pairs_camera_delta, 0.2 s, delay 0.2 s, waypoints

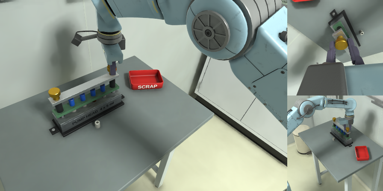R -104 -97 633, -8 71 70, 31 68 -66, 28. Camera 527, 8 -72 -69

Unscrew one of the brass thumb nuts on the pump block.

position x=-8 y=+5 z=-6 rotation rx=+3.9 ry=-36.7 rz=-36.0 grip=-10
